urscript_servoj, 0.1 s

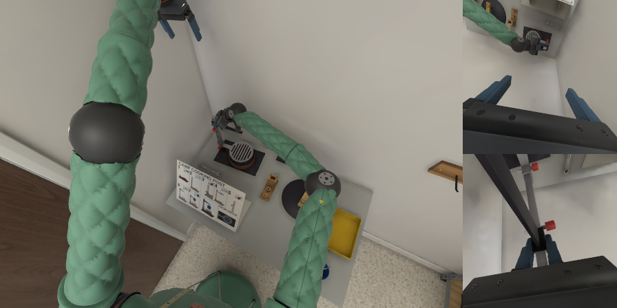R joints 85 15 -91 70 -70 45 146, 955 189 317, 13 70 -70, -98 19 1, 23. L joints 142 -16 147 56 41 89 153, 949 212 813, 15 -12 -98, 19 98 -9, 110. Torso joints 783. Base. Camera 293 -180 1222, 46 22 -86, 25 -96 -11
servoj([1.4870, 0.2610, -1.5877, 1.2247, -1.2202, 0.7940, 2.5476]) # right
rq_move(201) # right
servoj([2.4769, -0.2751, 2.5603, 0.9732, 0.7079, 1.5497, 2.6739]) # left
rq_move(0) # left
set_torso([0.783])
set_base([0.000, 0.000, 0.0000])

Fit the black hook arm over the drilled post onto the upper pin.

servoj([1.4866, 0.2596, -1.5871, 1.2221, -1.2189, 0.7958, 2.5464]) # right
rq_move(255) # right
servoj([2.4760, -0.2746, 2.5602, 0.9720, 0.7078, 1.5501, 2.6743]) # left
set_base([0.000, 0.000, 0.0001])
